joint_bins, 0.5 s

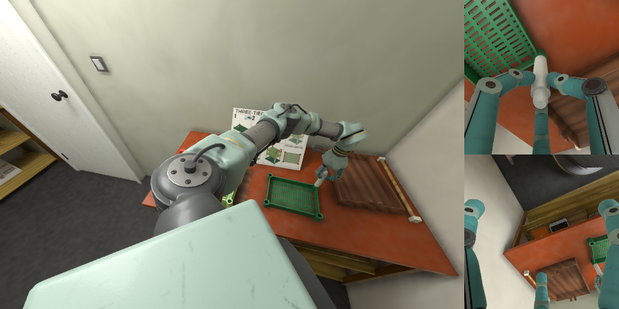R joints 92 35 -78 115 -127 126 127, 430 -141 321, 0 0 -100, 0 100 0, 142, tips 0 -82 147, 71 41 147, -71 41 147. L joints 80 35 -96 59 -117 89 51, 612 313 117, 0 0 -100, 60 80 0, 18, tips 0 16 145, 15 -9 145, -15 -9 145. Torso joints 441. Base. Head 67 46. Camera 54 74 698, 27 65 -71, 92 -38 0

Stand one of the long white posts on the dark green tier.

128 129 129 132 128 129 130 255 128 128 128 128 128 128 128 128 128 150 139 124 151 128 149 129 69 128 137 129 136 124 129 120 124 128 128 128 128 128 128 128
